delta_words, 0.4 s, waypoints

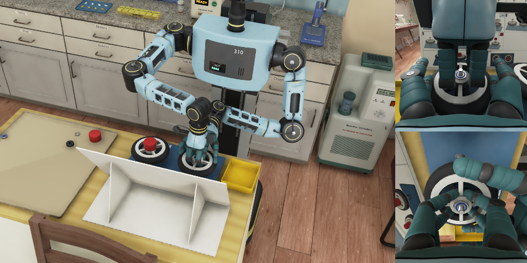R 39 1034 1075, 0 100 0, 32 0 95, 5, tips 20 -10 128, 19 12 129, -19 18 131, -19 -19 131. L 44 1012 1085, -31 14 -94, -95 0 32, 112, tips 19 66 131, 19 -66 131, -19 -66 131, -19 66 131. Base. Camera 1112, 3 64 76, 100 -4 0

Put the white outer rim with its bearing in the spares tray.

R up 5 tipaway 0 close 5t499517491i500472482m500466481r500535480 L down 1 tipaway 0m500499500r500499499 B500500500
